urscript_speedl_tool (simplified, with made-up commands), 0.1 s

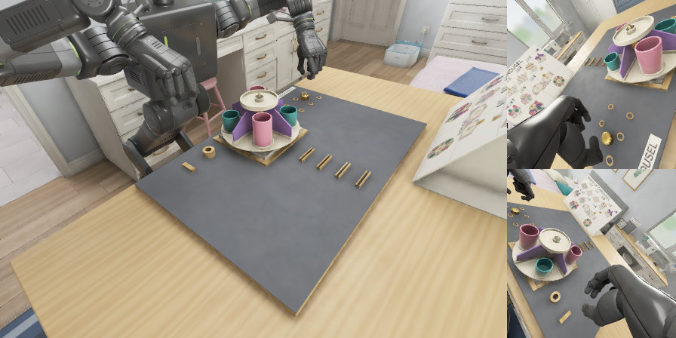R -172 269 541, 0 100 0, 96 0 -28, 15, tips 15 32 124, 24 62 125, 7 62 126, -10 41 66, -21 39 59. L 154 367 866, 0 100 -1, -33 0 94, 16, tips 17 -25 107, 17 -69 108, 6 -43 74, -10 -40 66, -21 -39 60. Base. Camera 1341, -3 66 75, 100 5 0

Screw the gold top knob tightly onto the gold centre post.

right: speedl(in_tool([-0.004, -0.003, 0.001, 0.00, 0.00, 0.00]), a=5)
right: rq_move(213)
right: set_thumb([0.000, 0.000, 0.000])
right: set_index([0.000, 0.000, 0.000])
right: set_middle([0.000, 0.000, 0.000])
right: set_ring([0.000, 0.000, 0.000])
right: set_little([0.000, 0.000, 0.000])
left: speedl(in_tool([-0.003, 0.000, 0.005, 0.00, 0.00, 0.00]), a=5)
left: rq_move(212)
left: set_thumb([0.000, 0.000, 0.000])
left: set_index([0.000, 0.000, 0.000])
left: set_middle([0.000, 0.000, 0.000])
left: set_ring([0.000, 0.000, 0.000])
left: set_little([0.000, 0.000, 0.000])
set_base([0.000, 0.000, 0.00])
